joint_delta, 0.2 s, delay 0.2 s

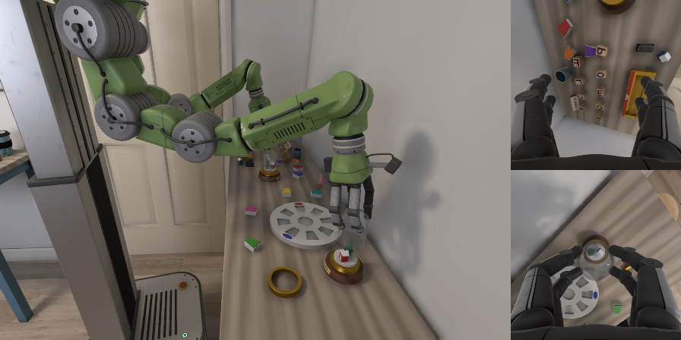R joints 27 9 56 51 127 129 -112, 552 -466 998, 15 -20 -97, -80 -60 0, 38, tips 19 -27 146, 18 27 146, -18 28 146, -18 -29 146. L joints 0 -9 62 69 132 131 120, 568 196 1001, 31 0 -95, -93 22 -30, 126, tips 18 74 147, 18 -74 147, -18 -74 147, -18 74 147. Torso joints 763. Base. Camera 222 -845 1321, 25 87 -43, 96 -27 2

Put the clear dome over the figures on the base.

R498495491506507489510485t500509497i501486496m501486496r501515496 B500500500
